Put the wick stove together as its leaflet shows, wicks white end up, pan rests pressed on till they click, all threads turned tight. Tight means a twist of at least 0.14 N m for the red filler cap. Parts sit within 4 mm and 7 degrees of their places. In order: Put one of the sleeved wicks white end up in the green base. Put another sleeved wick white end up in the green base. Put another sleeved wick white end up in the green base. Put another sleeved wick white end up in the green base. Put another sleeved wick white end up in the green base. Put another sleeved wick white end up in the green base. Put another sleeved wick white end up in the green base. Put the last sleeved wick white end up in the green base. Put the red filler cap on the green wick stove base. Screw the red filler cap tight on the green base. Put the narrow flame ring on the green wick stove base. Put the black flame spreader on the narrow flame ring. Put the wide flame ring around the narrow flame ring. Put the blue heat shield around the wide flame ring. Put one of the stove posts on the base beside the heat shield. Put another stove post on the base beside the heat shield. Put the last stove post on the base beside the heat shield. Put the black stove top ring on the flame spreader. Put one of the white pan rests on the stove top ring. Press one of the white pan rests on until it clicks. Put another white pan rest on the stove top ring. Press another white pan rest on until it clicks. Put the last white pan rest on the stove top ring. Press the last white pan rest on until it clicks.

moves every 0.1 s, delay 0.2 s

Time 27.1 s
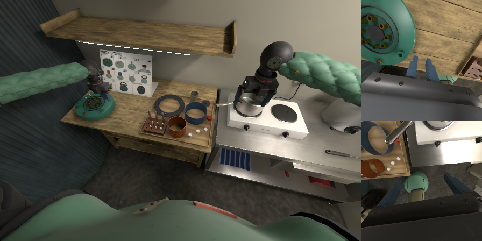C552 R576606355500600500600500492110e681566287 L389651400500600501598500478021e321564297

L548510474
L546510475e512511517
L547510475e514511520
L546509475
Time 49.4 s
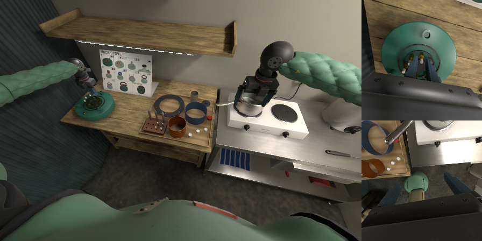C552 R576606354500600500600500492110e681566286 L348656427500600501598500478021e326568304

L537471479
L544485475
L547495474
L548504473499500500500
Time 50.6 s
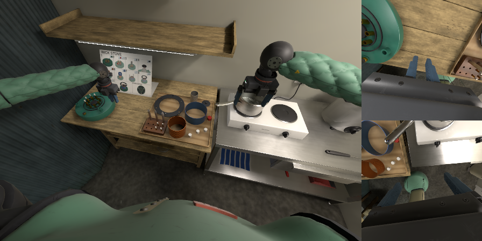C552 R576606355500600500600500492110e681566287 L402653398500600500598500478021e324568302

L548510473e514510519
L547510474e515511520
L546509474
L547509473
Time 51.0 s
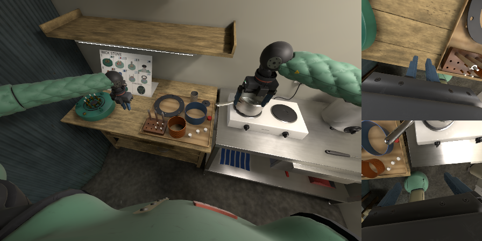C552 R576607355500600500600500492110e681566287 L422658387500600500598500478021e328572308

L547510473
L546510474
L546510474e524519523
L543508476e524516523
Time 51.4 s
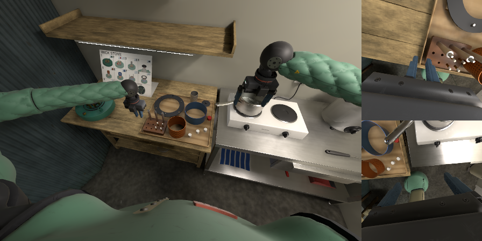C552 R575607355500600500600500492110e681566287 L443662376500600500598500478021e335579315

L538507478e524515521
L527505484
L517503490
L507501494
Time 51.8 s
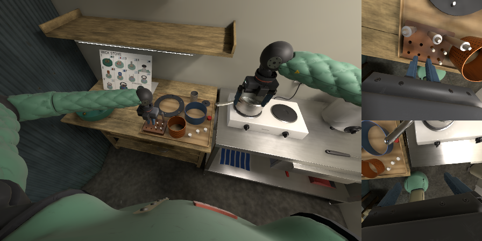C552 R575607355500600500600500492110e680566287 L457666368500600500598500478021e343585322

hold
hold
hold
hold
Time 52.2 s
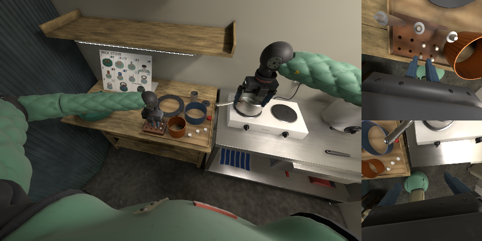C552 R575607355500600500600500492110e681566287 L460666366500600500598500478021e344586323

hold
L499499499
L498500499
hold
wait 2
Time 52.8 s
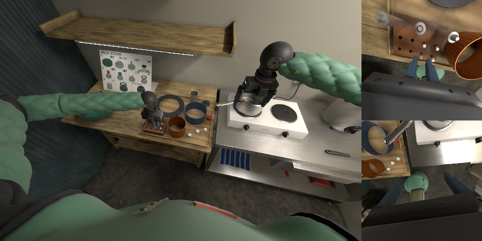C552 R575607355500600500600500492110e681566287 L460667366500600500598500478021e344586323

L499505500
L499511500
L499515499
L499513500
L500508499
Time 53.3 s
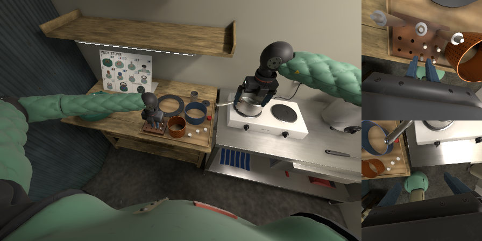C552 R575607355500600500600500492110e680566287 L460670366500600500598500478021e344588323

L500502499
hold
L500499499500500500479
hold
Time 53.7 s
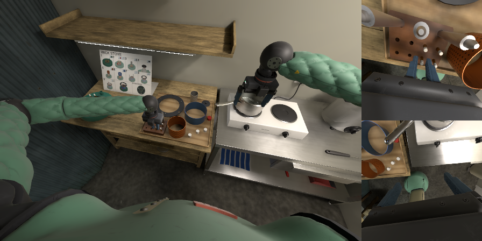C552 R575607355500600500600500492110e680566287 L460673366500600500598500478021e345589323

hold
L499498499
hold
hold
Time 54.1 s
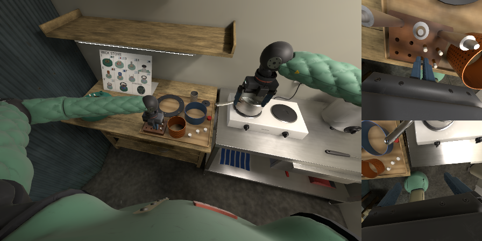C552 R575607355500600500600500492110e680566287 L460673366500600500598500478007e345589323

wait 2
L500493499
L500485499
L498471499
L495460500e494482502
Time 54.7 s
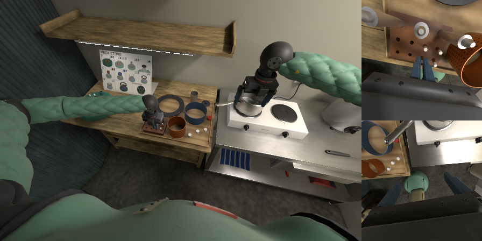C552 R575607355500600500600500492110e680566287 L460671366500600500598500478007e344588323

L486453504e489477498
L477455507e484476492
L465461511e480476485
L458471514e478477481
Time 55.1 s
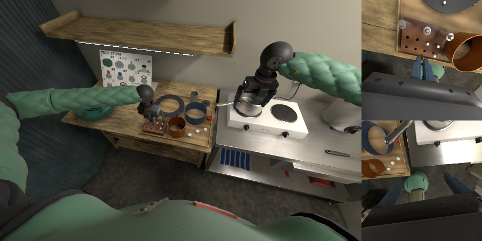C552 R575607355500600500600500492110e680566287 L452650369500600500598500478007e338578320

L453480516
L450486517
L449491517
L448493518
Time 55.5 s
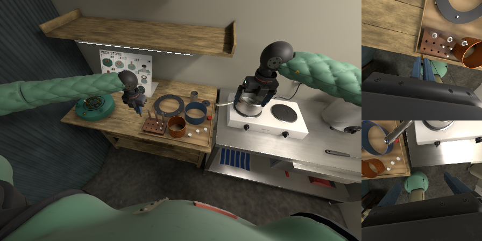C552 R575607355500600500600500492110e681566287 L435643375500600500598500478007e328569309

L449494518
L450494517
L450494517e490490484
L451494517e492490487
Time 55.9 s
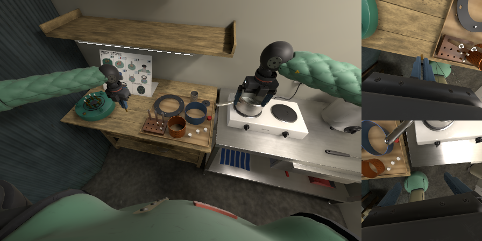C552 R576607355500600500600500492110e681566287 L412641383500600500598500478007e321564298

L449494518e493492488
L449494517
L449493517
L449493518
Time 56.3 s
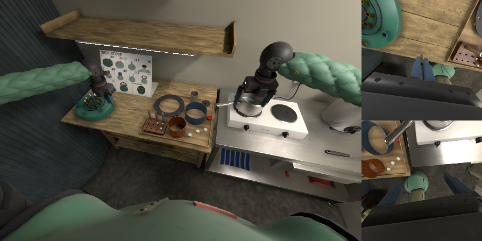C552 R576607355500600500600500492110e681566287 L388639392500600500598500478007e317560290

L450494517
L450494517
L450496518
L451501517e502499505
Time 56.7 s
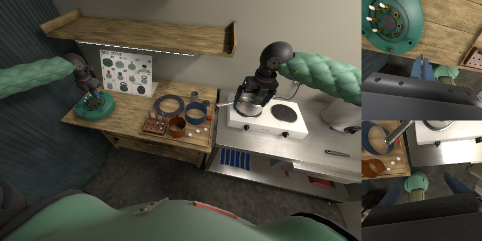C552 R576607355500600500600500492110e681566287 L366637399500600500598499478007e315559285

L451509517
L456517516
L468528511
L480533506
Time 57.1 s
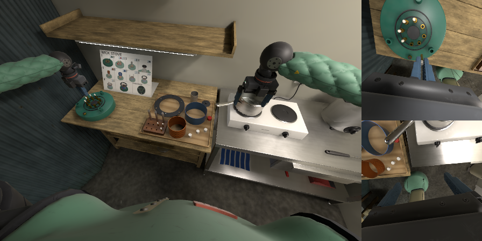C552 R576607355500600500600500492110e681566287 L348642406500600500598499478007e315559286

L492527502
L498517500
L501506498
hold
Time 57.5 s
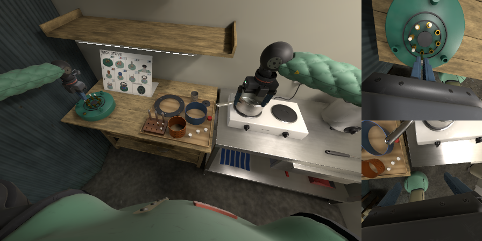C552 R576607355500600500600500492110e682566286 L342654408500600500598500478007e317562288

L501498499
hold
hold
hold
L502497499
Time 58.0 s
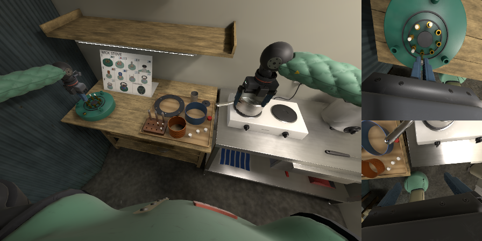C552 R576607355500600500600500492110e681566287 L342655408500600500598500478007e317563288

hold
L502497499
hold
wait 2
L501499498
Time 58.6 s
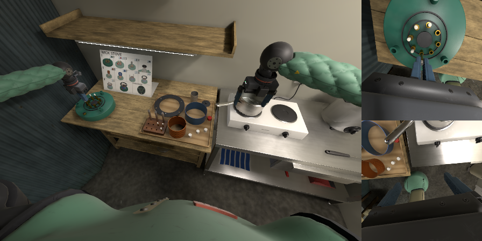C552 R576607355500600500600500492110e681566287 L342654408500600500598500478007e317563288

L501501498
L500505498
L501507499
L501509499
L501511499
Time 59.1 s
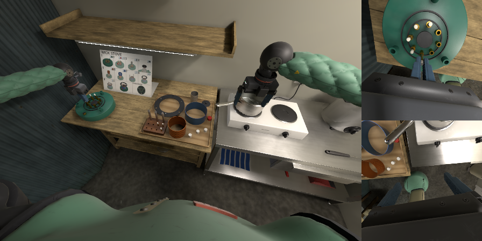C552 R576607355500600500600500492110e681566287 L342657408500600500598500478007e317564289

L501510498
L501507498
L501503499e504501508
hold
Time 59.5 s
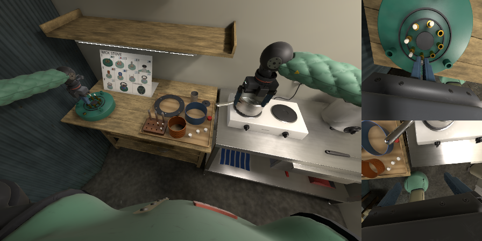C552 R576607355500600500600500492110e681566286 L342662408500600500598500478007e318565289

L501497499
hold
hold
hold
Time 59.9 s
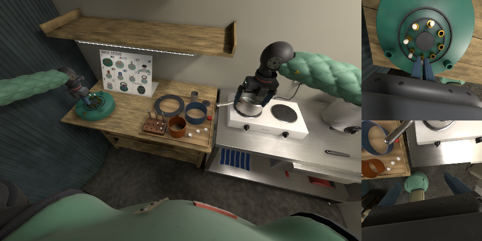C552 R576607355500600500600500492110e681566287 L342662408500600500598500478007e318564290

hold
hold
L501498499500500500511
hold
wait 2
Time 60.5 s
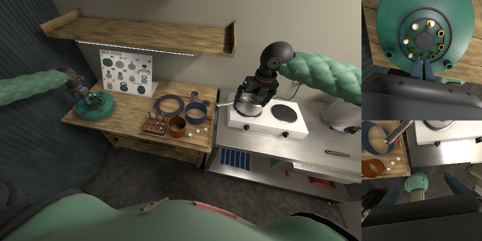C552 R576607355500600500600500492110e681566287 L342662408500600500598500478018e318564290

hold
hold
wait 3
L501491499500500500503
L501483498
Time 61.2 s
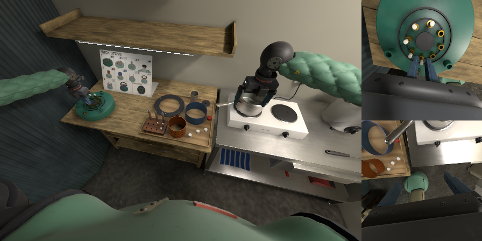C552 R576607355500600500600500492110e681566287 L342662408500600500598500478018e318564290

L505472494
L510465489
L520468478
L530478469
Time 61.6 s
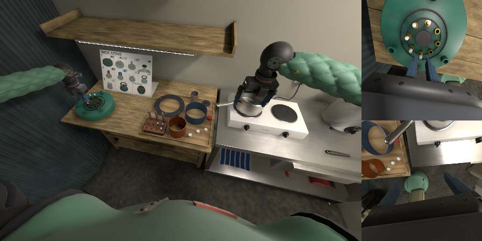C552 R576607355500600500600500492110e682566286 L344652405500600500598500478021e316561286

L537492466
L541503468
L545508473
L549509477e504505510
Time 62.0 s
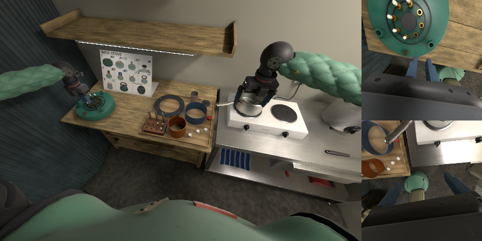C552 R576607355500600500600500492110e681566287 L359647393500600500598500478021e313558279

L550508483e506507515
L551507486e509509521
L553508487
L554507490
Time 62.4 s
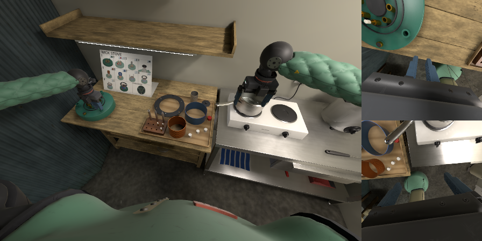C552 R576607355500600500600500492110e681566287 L383653384500600500598500478021e314560283

L553508491
L553508493
L554507493
L552507492e520515533
